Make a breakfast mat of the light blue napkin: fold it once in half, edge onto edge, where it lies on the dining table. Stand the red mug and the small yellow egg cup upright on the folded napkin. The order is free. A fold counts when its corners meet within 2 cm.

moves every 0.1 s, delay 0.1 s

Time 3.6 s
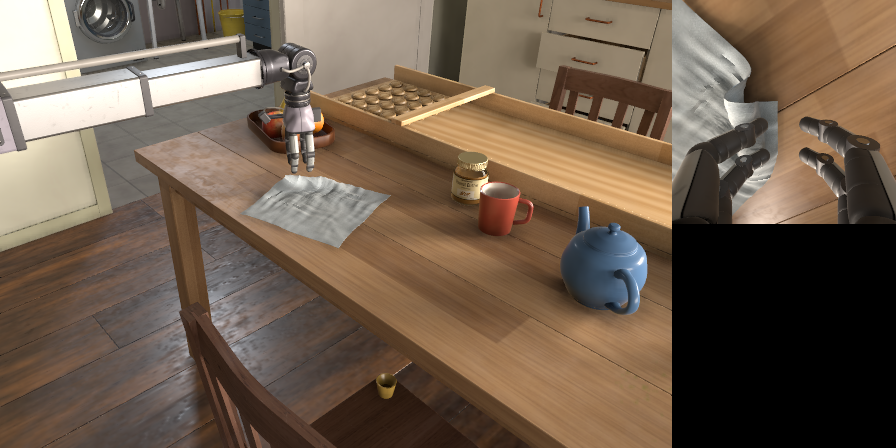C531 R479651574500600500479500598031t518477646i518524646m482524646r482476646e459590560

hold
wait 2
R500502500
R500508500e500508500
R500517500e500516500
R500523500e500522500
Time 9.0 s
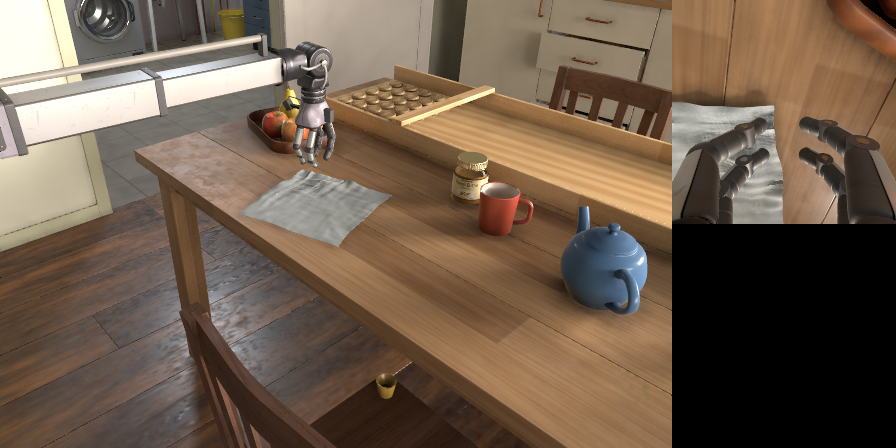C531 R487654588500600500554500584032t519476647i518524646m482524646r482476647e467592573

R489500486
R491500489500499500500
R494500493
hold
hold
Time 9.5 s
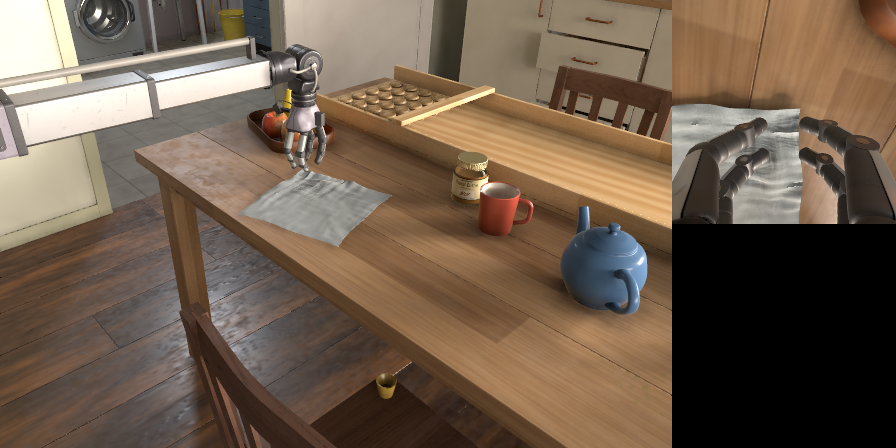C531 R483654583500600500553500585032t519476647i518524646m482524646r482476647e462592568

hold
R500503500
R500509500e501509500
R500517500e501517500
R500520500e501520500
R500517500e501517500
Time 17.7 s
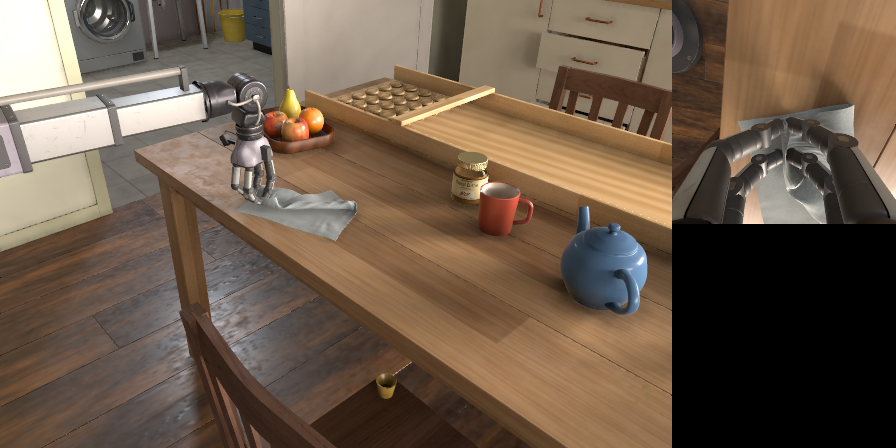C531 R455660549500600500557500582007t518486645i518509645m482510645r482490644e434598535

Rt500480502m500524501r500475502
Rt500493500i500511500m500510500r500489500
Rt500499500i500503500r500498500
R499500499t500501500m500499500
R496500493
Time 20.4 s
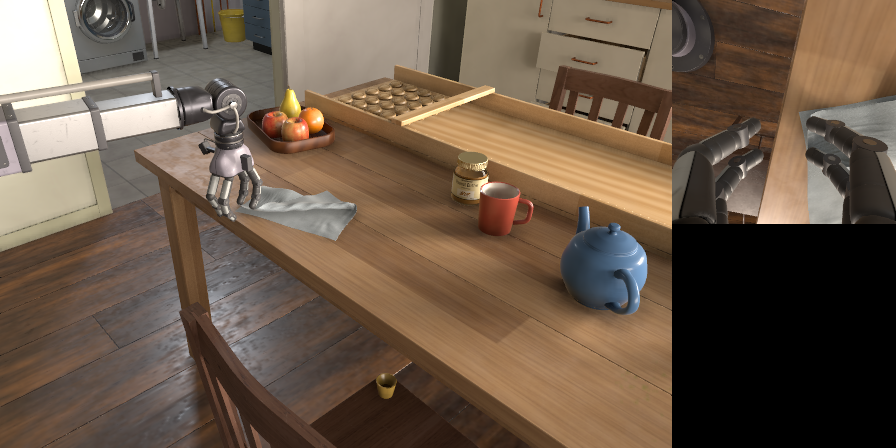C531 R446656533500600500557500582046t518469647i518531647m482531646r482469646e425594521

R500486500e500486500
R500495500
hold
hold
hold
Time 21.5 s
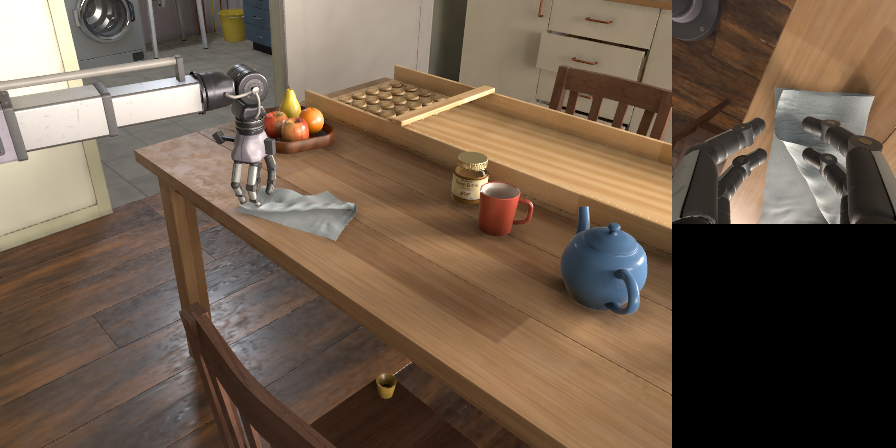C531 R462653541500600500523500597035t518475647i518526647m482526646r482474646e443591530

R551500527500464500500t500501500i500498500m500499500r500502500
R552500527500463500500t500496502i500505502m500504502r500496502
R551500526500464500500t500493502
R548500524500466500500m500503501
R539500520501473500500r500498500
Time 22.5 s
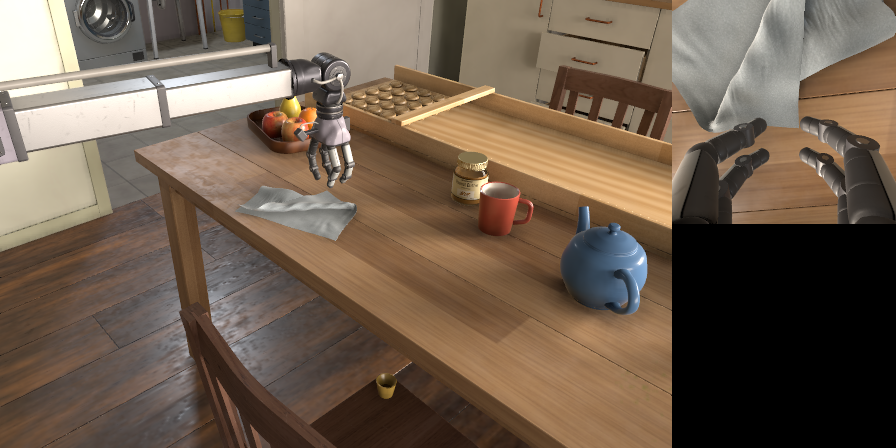C531 R498652560500600500440500580033t518475647i518525647m482524647r482476646e476591547

R500501500
R500506500e500506499
R500513500e500513500
R500520500e500520500
R500522500e500522500
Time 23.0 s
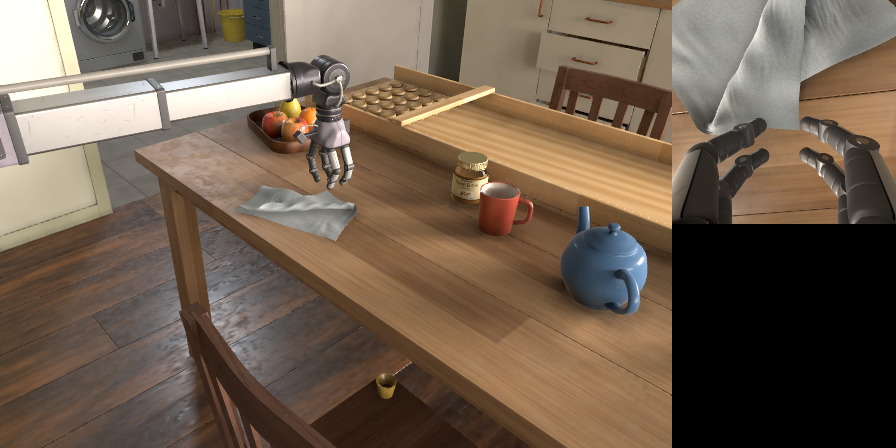C531 R498656560500600500440500580033t518475647i518525647m482524647r482476646e476595547

R500518500e500518500
R500510500e501510500
hold
hold
hold
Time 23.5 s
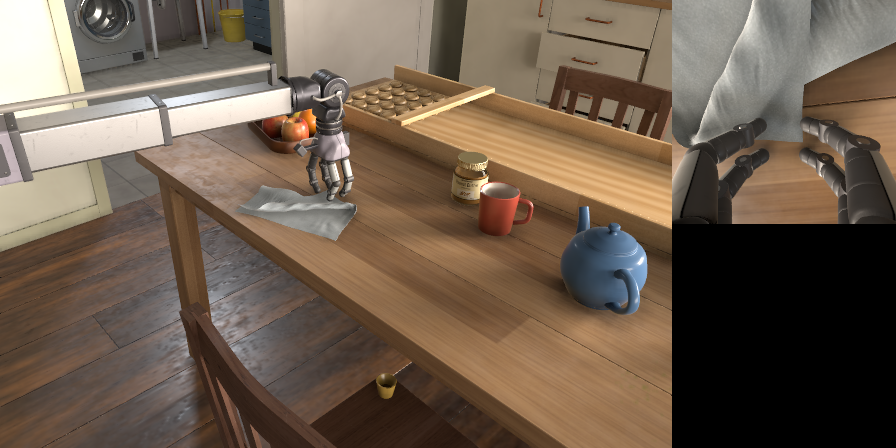C531 R497661560500600500440500580033t518475646i518524646m482524646r482476646e476600548

Rt500504500i500496500m500496500r500504500
Ri500495500
Rt500504500m500496500r500504500
Rt500504500i500495500m500496500r500504500
Rm500496500r500504500
Rt500504500i500496500m500496500r500504500
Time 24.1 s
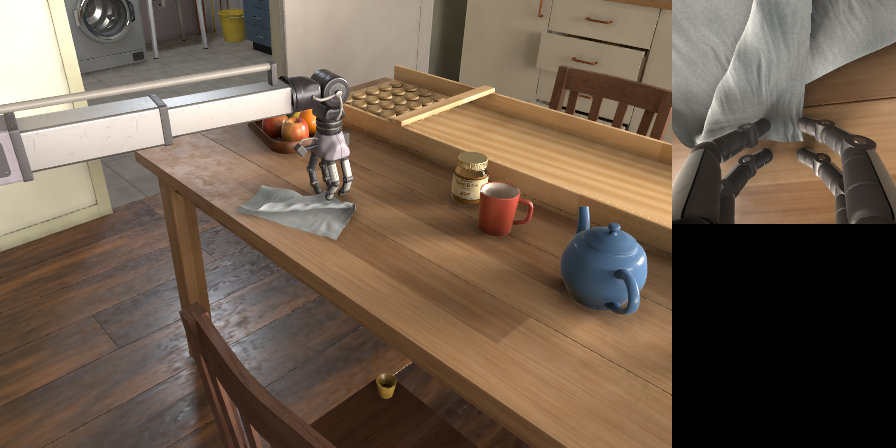C531 R497661560500600500440500580024t518480646i518520646m482520646r482481646e476600548

Ri500496500m500496500r500504500
Rt500503500i500496500m500496500r500504500
Rt500503500i500496500m500496500r500504500
Ri500496500m500496500r500504500
Rt500503500i500496500m500496500r500504500
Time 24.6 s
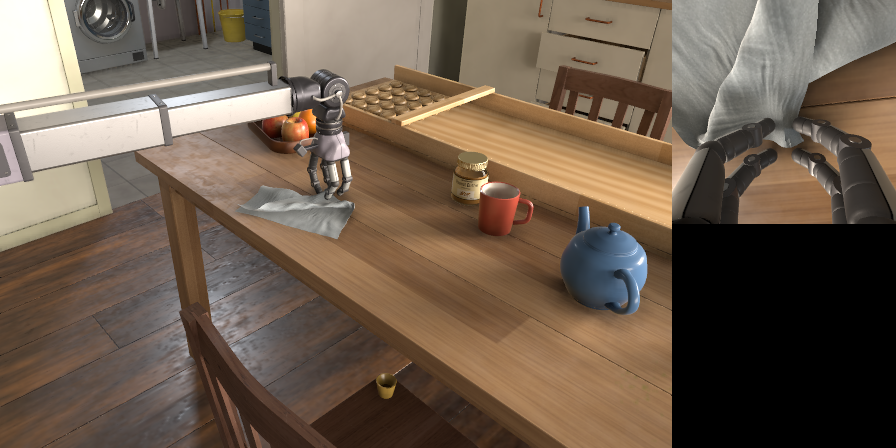C531 R497661560500600500440500580015t518485646i518516646m482515646r482486646e476600547

Rt500503501i500496501m500496501r500504501
Rt500503501i500496501m500496501r500504501
Rt500504500i500495500m500495500r500505500
Rt500505500i500494500m500494500r500506500
Rt500505500m500494500r500506500
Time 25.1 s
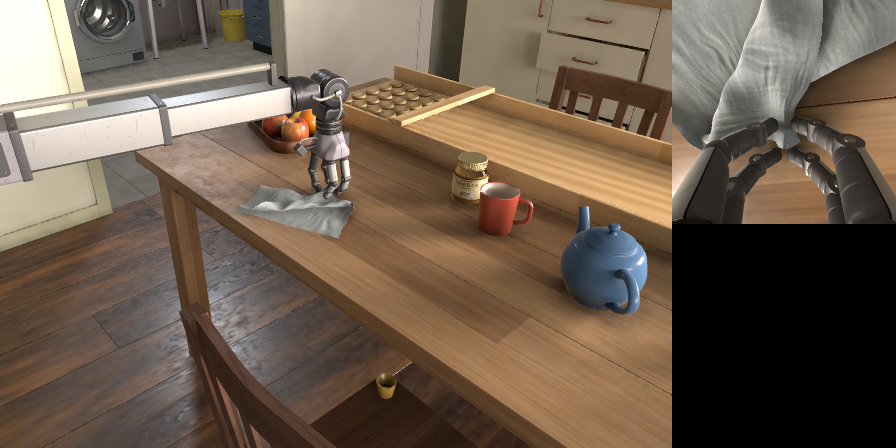C531 R497661560500600500440500580008t518489646i518513647m482508647r482492647e476600548

Rt500499500i500494500m500495500r500506500
Ri500499500m500494500r500506500
Ri500499499m500493499r500507499
Rt500512495i500484492m500483491r500517491
Rt500525487i500466479m500466476r500534476
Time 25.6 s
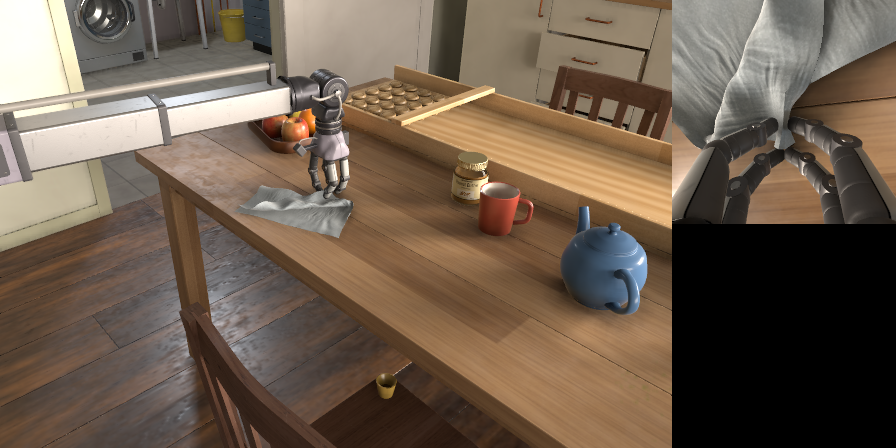C531 R497661559501600500440500580001t518491645i518508645m482506647r482494647e476600547

Rt500533478i500457465m500454459r500546459
Rm500455461r500545461
Ri500457466
hold
Rt500531479
hold
R500499501
R500497501
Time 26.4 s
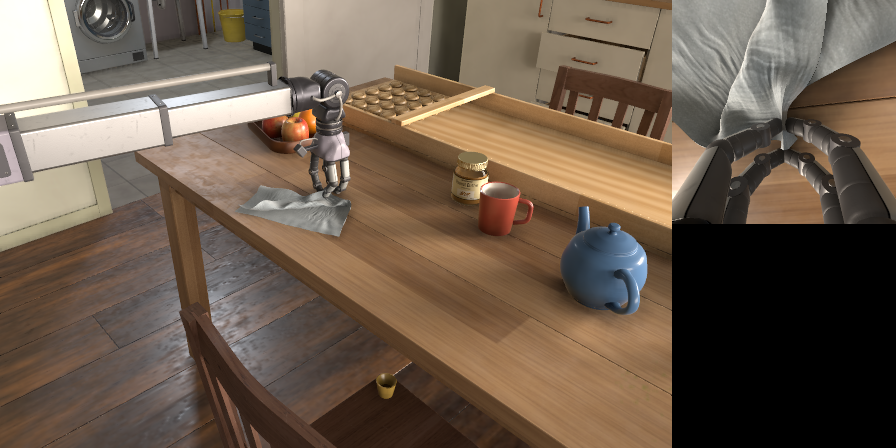C531 R498662559500600500440500580000t518493645i518508645m482504646r482496646e476600547

R500494501
R500495500
hold
hold
R501499497507501502500
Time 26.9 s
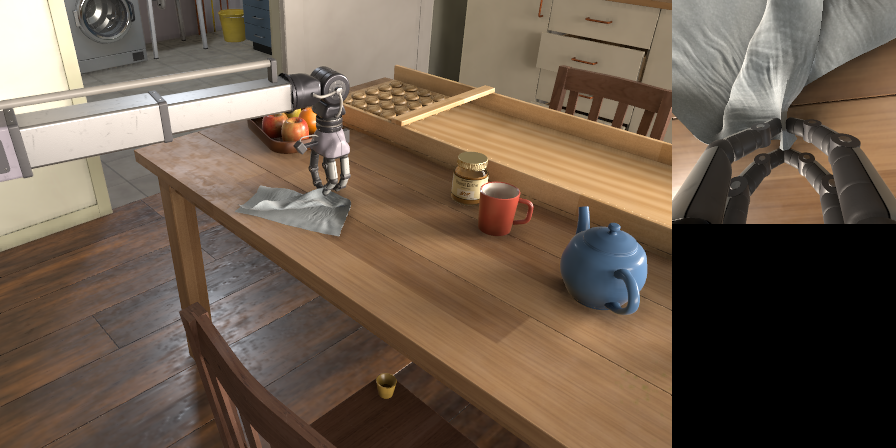C531 R498660560500600500440500580000t518493645i518508645m482505646r482496646e476598547

R503498495513503504500
R505496491517505505500
R505494491517506505500
R506492489517508506500
R506490488517509507500
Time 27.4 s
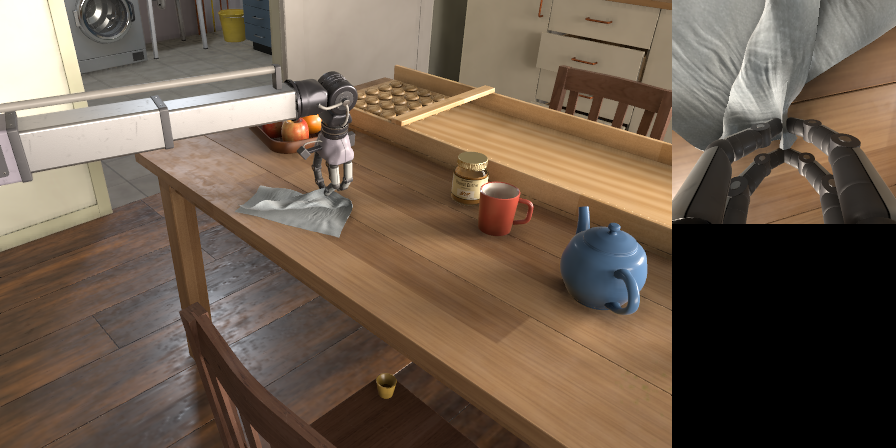C531 R499658557494597523447477582000t518493645i518508645m482505646r482496646e481598530

R507488487516509508500
R507486486516510508500
R508484485515510509500
R507483485514510510500
R508483484513510511500
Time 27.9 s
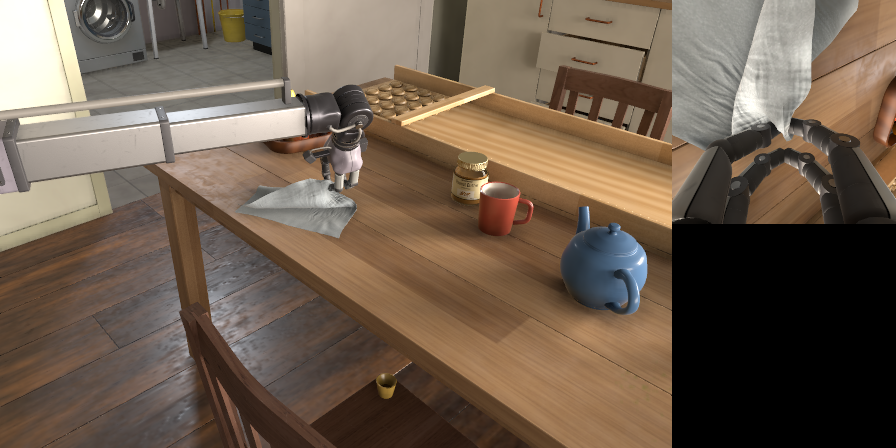C531 R503651551487585550467448579000t518493645i518507645m482505646r482496646e488598510

R508483483511511511500i500458467
R507484480510512512500
R506485481508512513500
R506490478504513513500
R505495477500513513500i500460468
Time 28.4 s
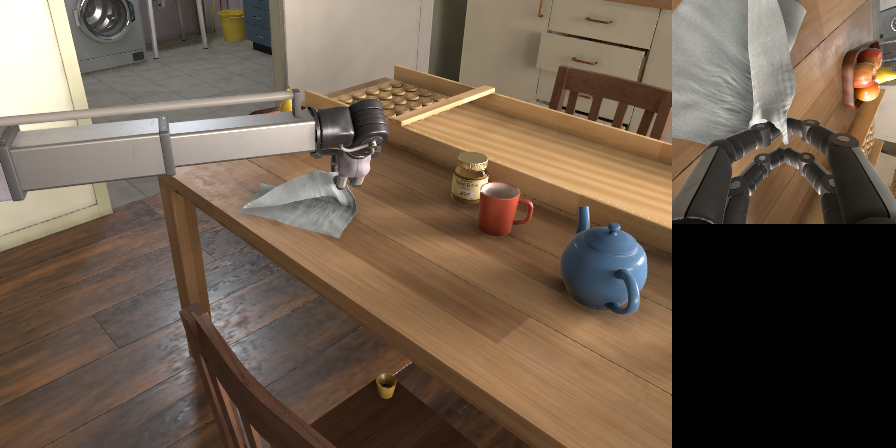C531 R506642542482571568496430572000t518492645i518505643m482505646r482496646e493598493

R504503477495514512500i500460469
R502509478492513511500
R500514481488512508500
R500518483485510505500
R499519486483509503500
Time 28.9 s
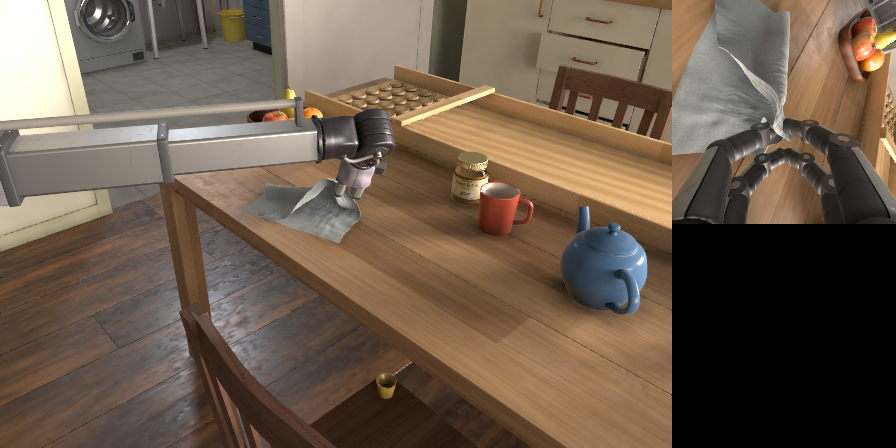C531 R507646531485577562525442577000t518492646i518504643m482505646r482496646e492599487

R499519488482508502500
R499519490481508500500t501533477i500462470
R500517491480507499500
R499515494480506498500
R499513495481505497500
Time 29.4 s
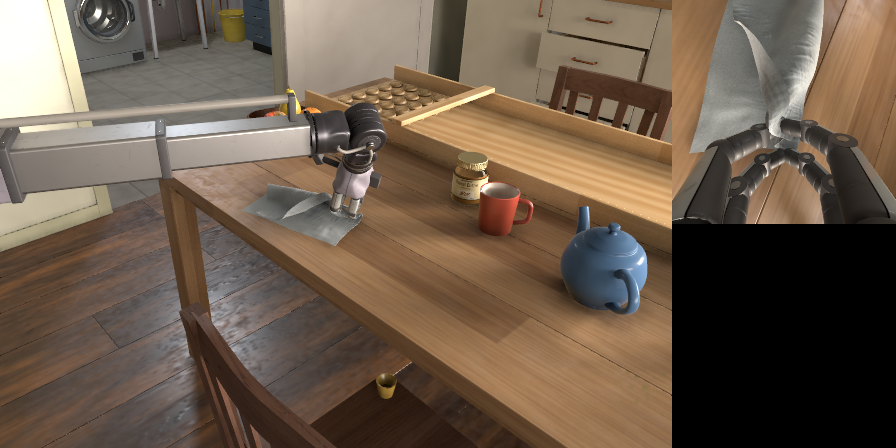C531 R507655525490593537537469588000t517491646i518503642m482505646r482496646e488598497

R499511496481504496500
R499508498481503496500
R500505500482502496500
R499503500484501496500
R500501500490501497500
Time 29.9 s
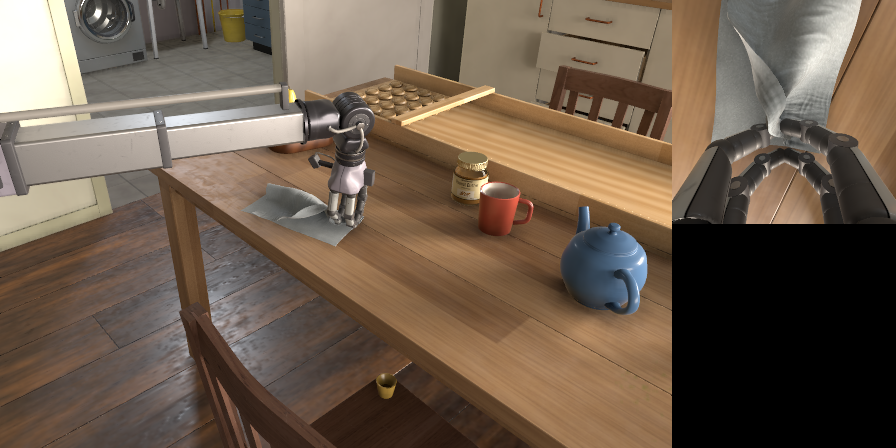C531 R507660522498600506541495591000t517492646i518503642m482505646r482496646e484598512

hold
hold
hold
R499500499506500499500
R499498498513500498500
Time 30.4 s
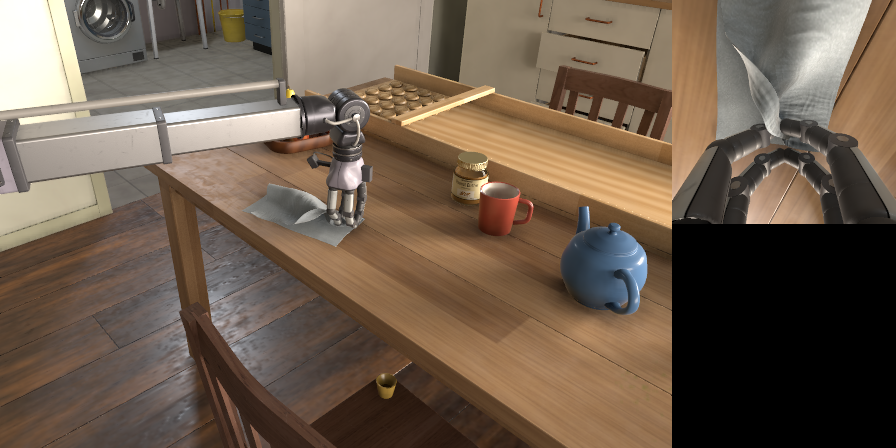C531 R507660522501600503542497591000t517491646i518503642m482505646r482496646e483598512

R499496495518501497500
R499494495519502496500i500463471
R498491492519503496500
R498489490517504497500
R497493485511507500500
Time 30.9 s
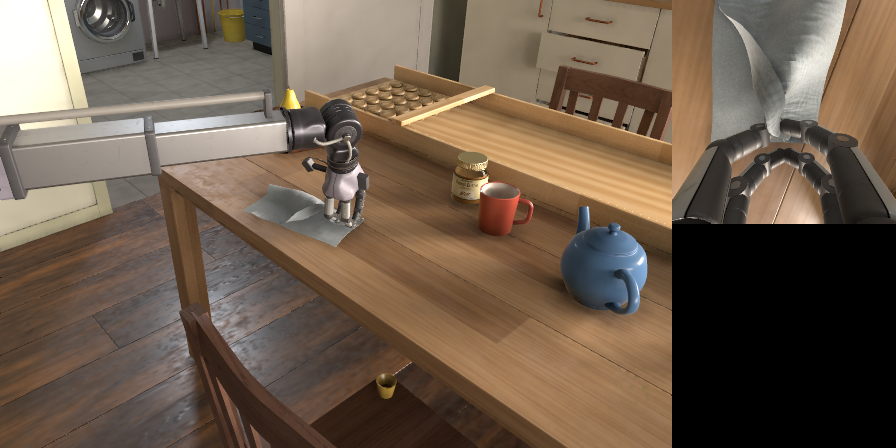C531 R506656520507594533544467583000t517491646i518503642m482505646r482496646e478598493

R497498484503509503500
R497505487493507504500
R498509492486505505500
R499510496483504505500
R499508497482503505500
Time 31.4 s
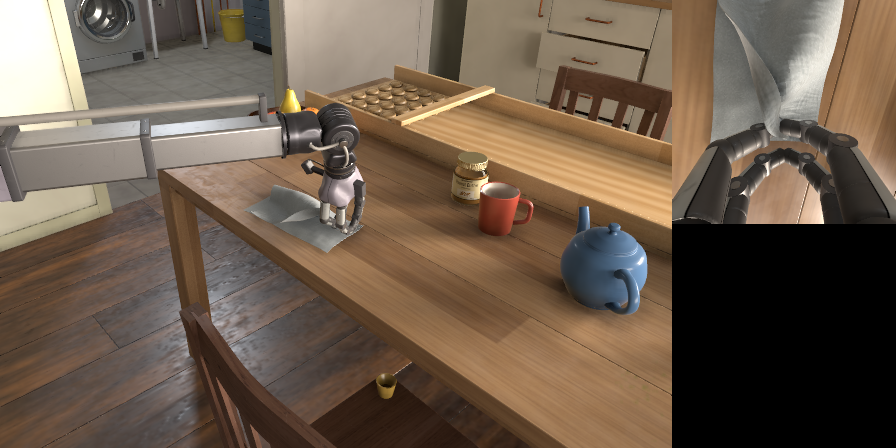C531 R505658514504598521556480581000t517491646i518503642m482505646r482496646e478598494

R499505499483501504500
R500503501484501503500
R501501500490501502500
R500500500496500501500
hold
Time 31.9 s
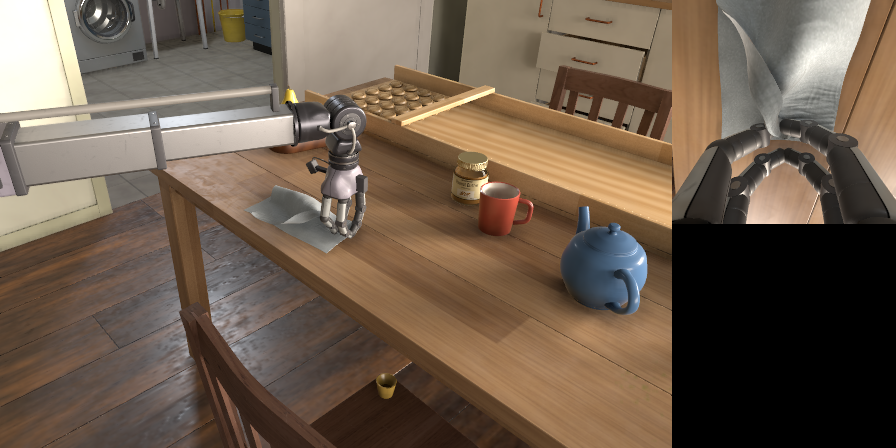C531 R505660513500600500558500582000t517491646i518503642m482505646r482496646e481598505

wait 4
Ri500463472m500456462r500544462
Rt501524484i500472481m500465473r500535473
Rt501502496i500499498m500494493r500506493
Rt501480500i500524504m500522500r500478500
Rt501477501i500531505m500528501r500472501
Rt500478502i500530505
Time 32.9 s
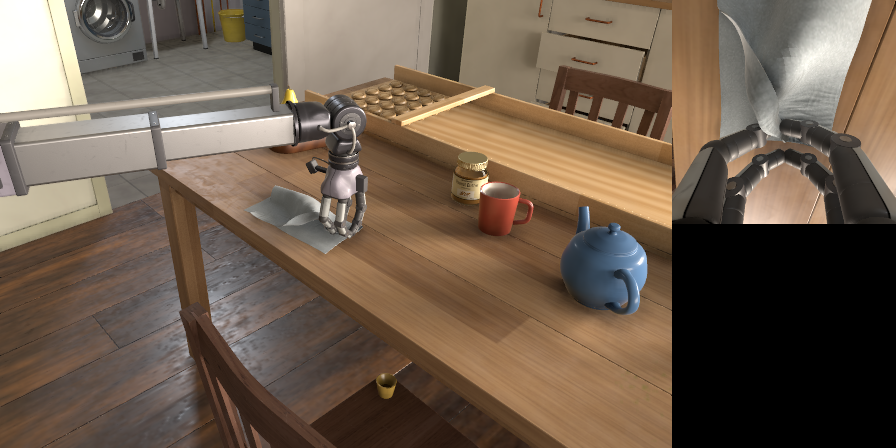C531 R505660513500600500557500582018t518480645i518514644m482514645r482486645e481598505

Rt500492500i500514501m500513501
Rt500499500i500504500
hold
Ri500499500
hold
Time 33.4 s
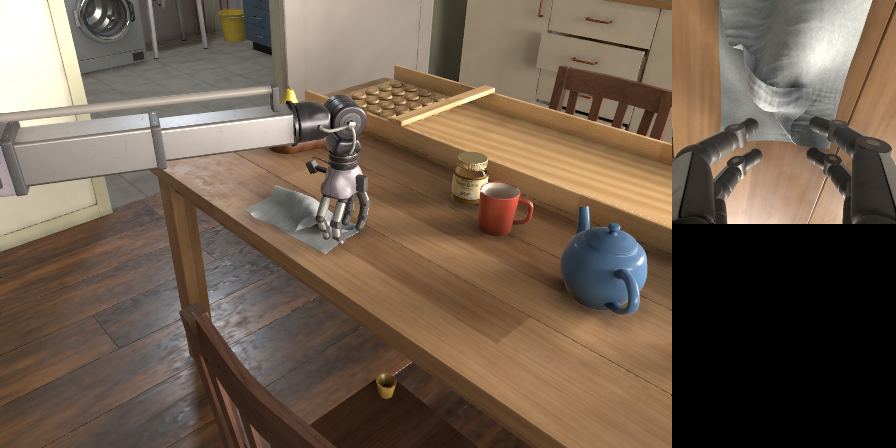C531 R505660513500600500557500582051t518467647i518533647m482533647r482467646e481598505

hold
R500498500
R500493500e500493500
R500485500e500485500
R500480500e500480500
R500481500e500481500
R500488500e500488500
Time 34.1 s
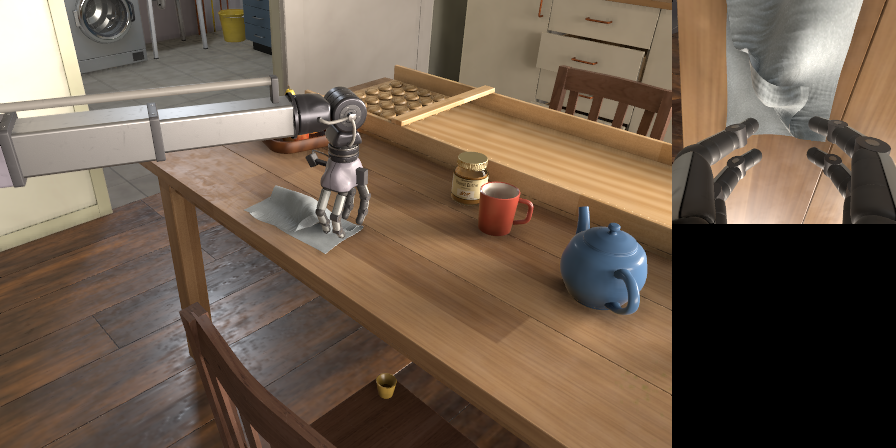C531 R505654513500600500557500582050t518467647i518533647m482533647r482467646e481591505

hold
hold
hold
hold
R499500501499499500500t500501500m500499500
R495500503496495500500t500503499i500496499m500496499r500504499
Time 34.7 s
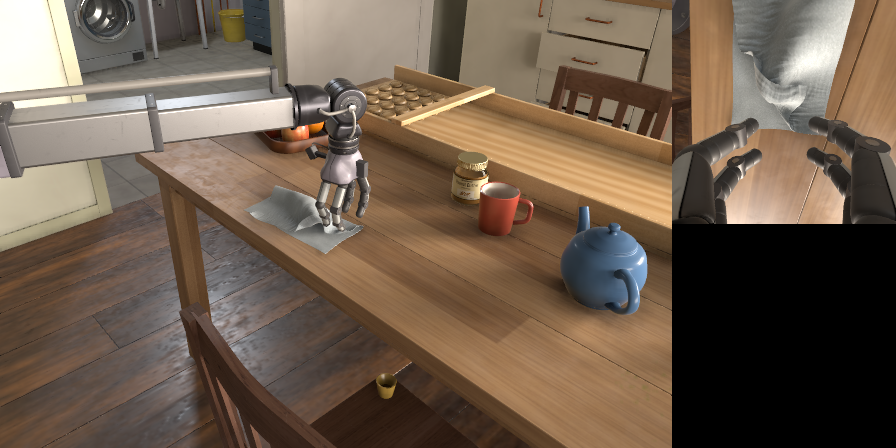C531 R505652513500600500557500582050t518467647i518533647m482533647r482467646e481590505

R490499507492490500500t500511498i500484497m500485497r500515497
R487498509489486501500t500503500i500495500m500496500r500504500
R486497510488485502500t500498501i500503501m500504501r500497501
R486496510488484502500t500495501r500493502
R485495511488484503500
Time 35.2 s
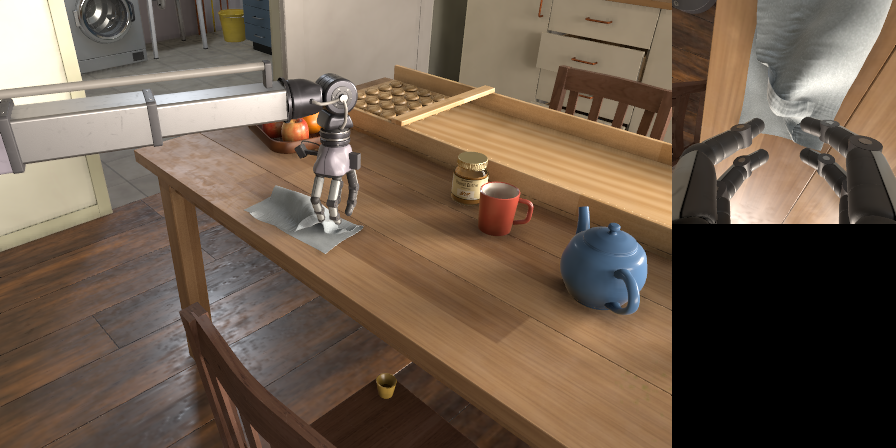C531 R499651516500599484540515591041t518471646i518528646m482528646r482472646e475590518

R485494510488485504500
R486493510488486504500
R486492510488486504500
R486491510488486505500
R486491509488486506500
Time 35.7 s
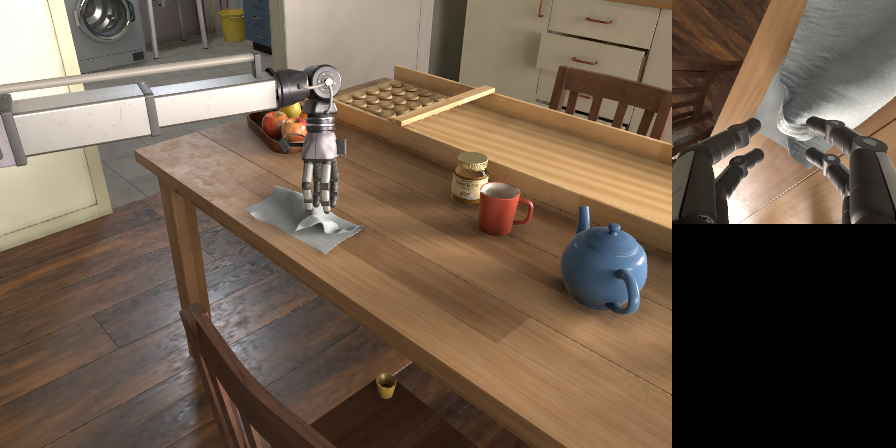C531 R492648521501593463513536592045t518469646i518530646m482531646r482470647e469590534

R489492507490489505500
R493494505494493503500
hold
hold
hold
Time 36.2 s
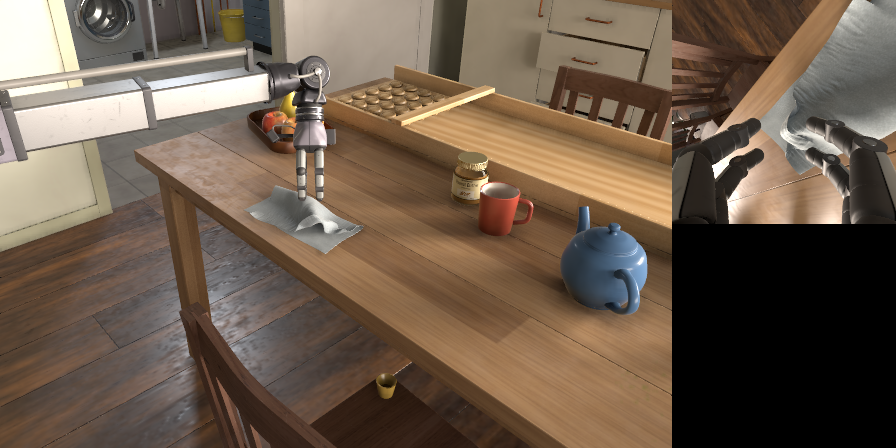C531 R488645523501588453498547588045t518469646i518530646m482531646r482470647e466590540

R493500498
R486500496
R482500495
R485500496
R491500497
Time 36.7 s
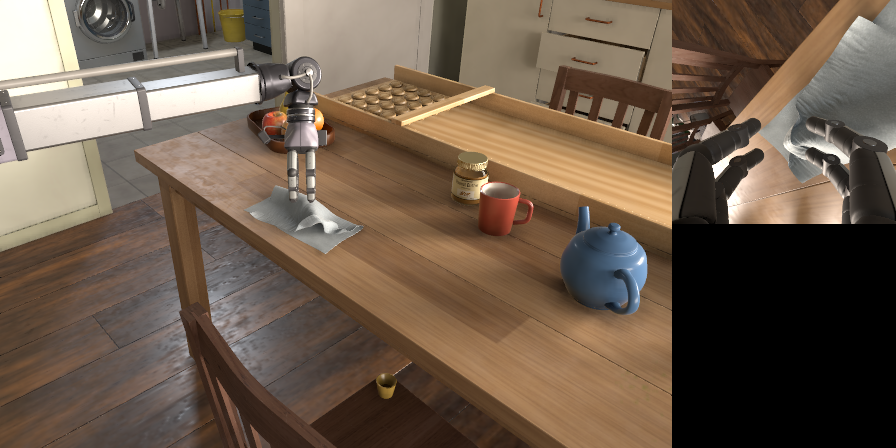C531 R482645521501588453499547588045t518469646i518530646m482531646r482470647e460590538

hold
hold
hold
R500502500
R500509500e501509500
R500518500e501517500
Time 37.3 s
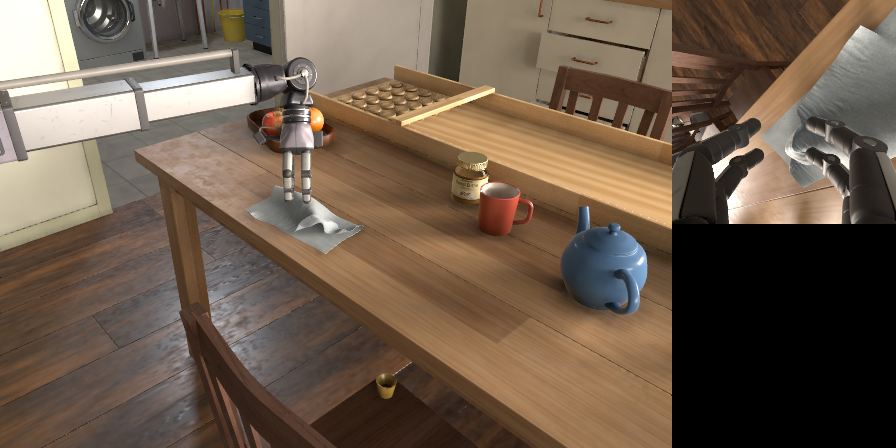C531 R481646521501588453499547588045t518469646i518530646m482531646r482470647e459592537

R500524500e501523500
R500524500e501524501
R500518500e501518501
Re501508501
hold
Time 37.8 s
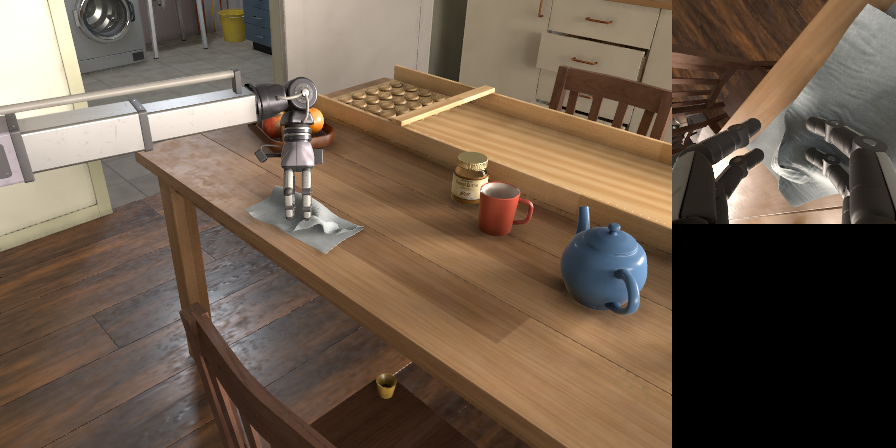C531 R481655521501588453499547588045t518469646i518530646m482531646r482470647e459601537

hold
hold
hold
R500501493
R500501486
R500500482
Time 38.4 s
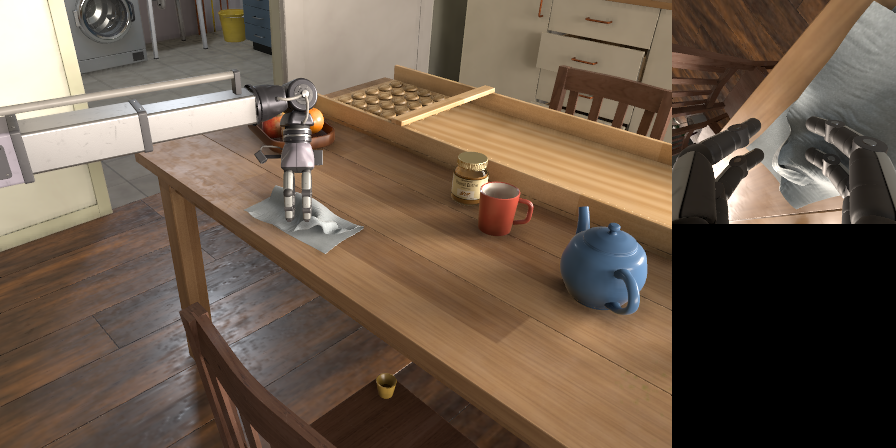C531 R481655518501588453499547588045t518469646i518531646m482531646r482470647e459601535

R500499482
R501500482
R502500483
R503500483
R503499482
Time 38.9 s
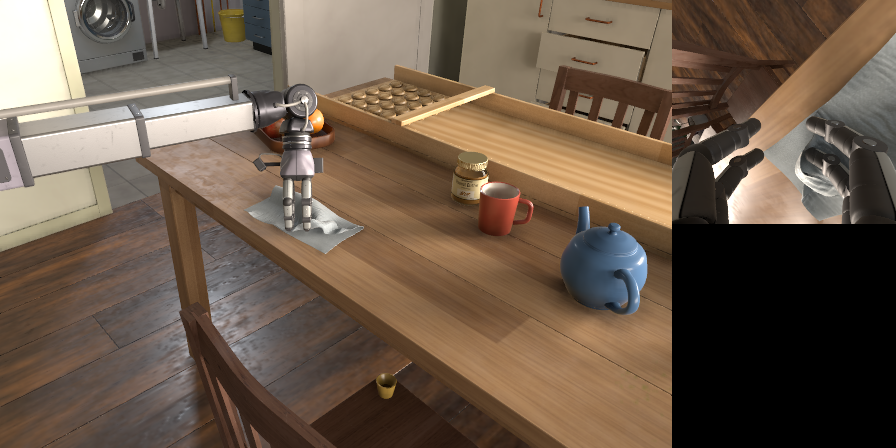C531 R482655510501588453499547588045t518469646i518531646m482531646r482470647e459601527

R504499482
R504500483
R505500483
R506500483
R506500483
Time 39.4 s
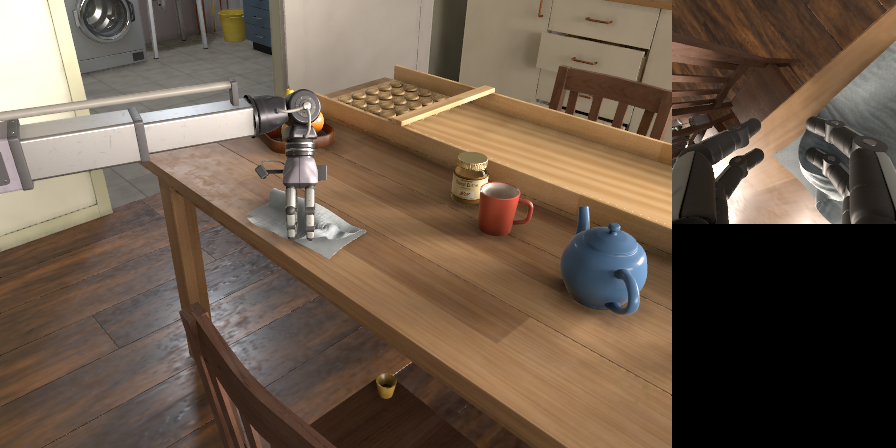C531 R484655501501588453499547588045t518469646i518531646m482531646r482470647e461601519

R506500484
R506500483
R506500484
R506500484
R506500485
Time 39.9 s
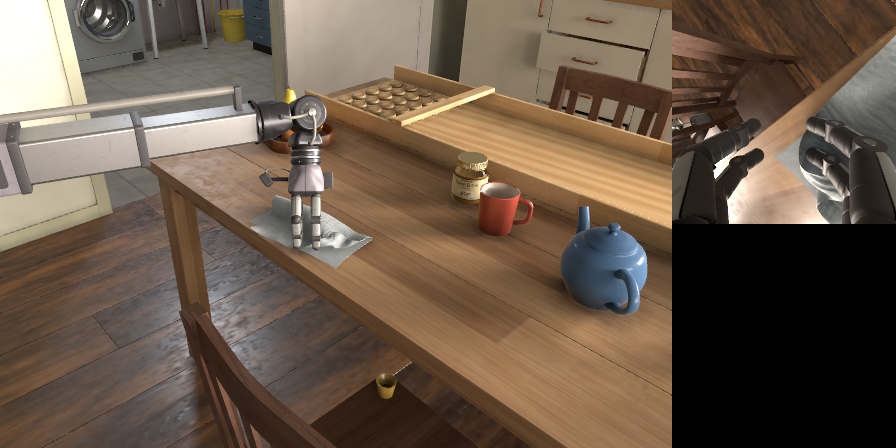C531 R487655492501588453499547588045t518469646i518531646m482531646r482470647e464601512

R504500490
hold
hold
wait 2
R500499500
R500493500e501493501
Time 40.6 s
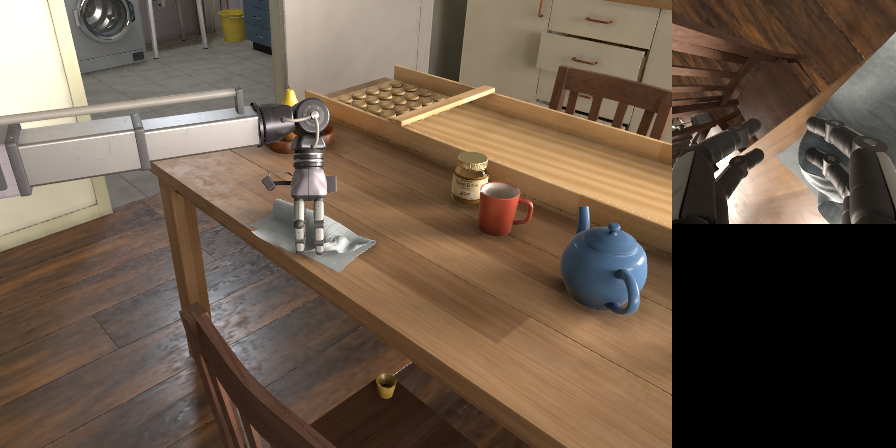C531 R488655490501588453499547588045t518469646i518531646m482531646r482470647e464601509

R500484500e501484501
R500476500e501478502
R500474500e501476502
R500477501e501477500
R500483500e501483500
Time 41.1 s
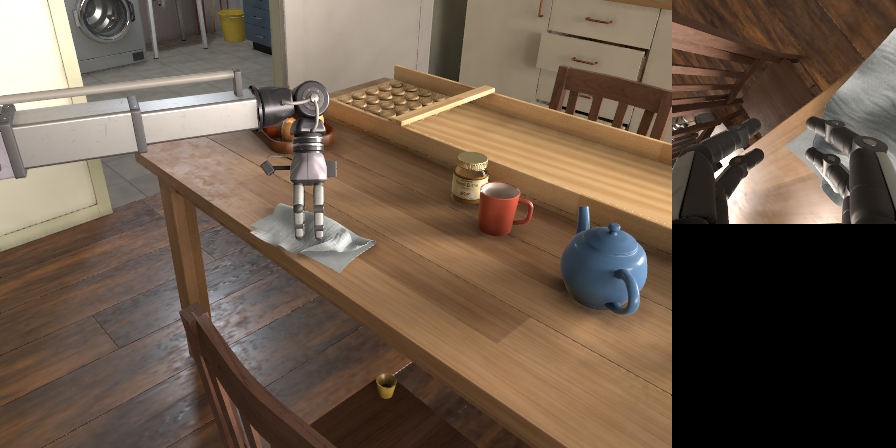C531 R488645490501588453499547588045t518469646i518531646m482531646r482470647e464591510

hold
R500499500
hold
hold
hold
hold
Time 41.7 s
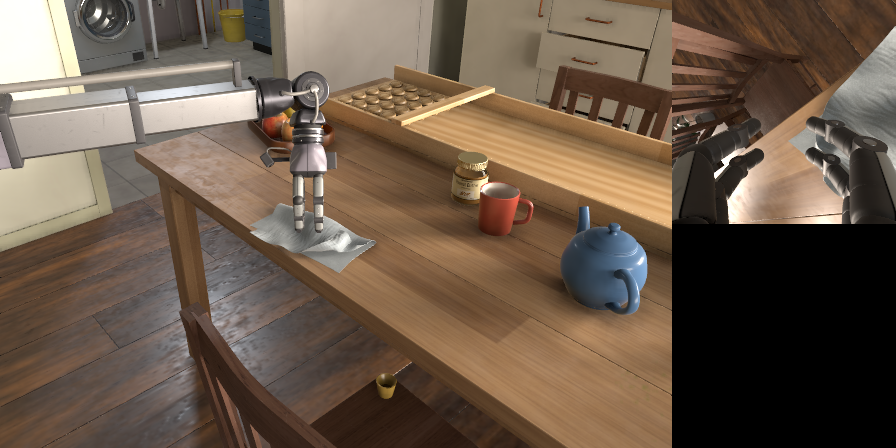C531 R488643490501588453499547588045t518469646i518531646m482531646r482470647e464588510

hold
hold
R503504504505509496500r500501500
R506508508510519492500t500508498i500488497m500488497r500513497
R509511510513527489500t500502500i500498500m500498500r500502500
R510511511515531489500t500508499i500489498m500489498r500511498
